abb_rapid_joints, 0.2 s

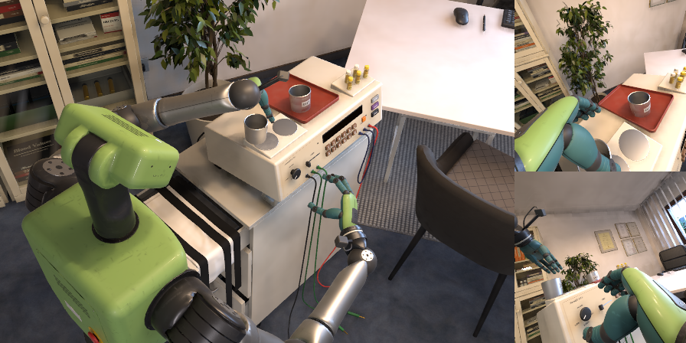R joints 27 12 -17 66 123 -50 -47, 627 -35 956, 2 98 -20, 80 11 59, 70, tips 15 4 125, 21 89 126, 4 89 125, -12 90 122, -28 92 108. L joints 66 31 -54 97 19 -105 105, 668 211 1090, 41 -12 -90, -49 -87 -11, 91, tips 15 6 124, 21 -100 125, 4 -100 126, -13 -100 122, -28 -100 105. Camera -220 -577 2125, 50 45 -74, 69 -73 2
T_ROB_R: MoveAbsJ [27.0,12.2,-17.3,66.2,123.2,-50.2,-47.1], vmax, fine, tool0;
T_ROB_R: g_MoveTo 69.7;
T_ROB_R: Set_thumb [14.7,4.4,124.8];
T_ROB_R: Set_index [20.7,88.9,125.7];
T_ROB_R: Set_middle [4.0,89.3,125.5];
T_ROB_R: Set_ring [-12.4,90.1,122.0];
T_ROB_R: Set_little [-28.0,91.7,108.0];
T_ROB_L: MoveAbsJ [65.6,31.0,-54.3,97.0,19.1,-104.7,105.0], vmax, fine, tool0;
T_ROB_L: g_MoveTo 90.7;
T_ROB_L: Set_thumb [15.3,5.9,124.4];
T_ROB_L: Set_index [20.9,-99.8,125.5];
T_ROB_L: Set_middle [3.6,-99.9,125.6];
T_ROB_L: Set_ring [-12.6,-100.4,121.7];
T_ROB_L: Set_little [-28.3,-99.5,105.0];

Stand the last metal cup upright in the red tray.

T_ROB_R: g_MoveTo 70.1;
T_ROB_R: Set_thumb [14.6,4.6,124.8];
T_ROB_R: Set_index [20.6,89.1,125.7];
T_ROB_R: Set_middle [4.1,89.5,125.5];
T_ROB_R: Set_ring [-12.4,90.3,122.0];
T_ROB_R: Set_little [-28.0,91.9,108.0];
T_ROB_L: MoveAbsJ [65.1,31.8,-55.3,100.4,19.3,-108.4,107.3], vmax, fine, tool0;
T_ROB_L: g_MoveTo 91.2;
T_ROB_L: Set_thumb [15.2,5.9,124.4];
T_ROB_L: Set_middle [3.6,-100.4,125.5];
T_ROB_L: Set_ring [-12.5,-100.0,121.7];
T_ROB_L: Set_little [-28.2,-99.3,104.7];
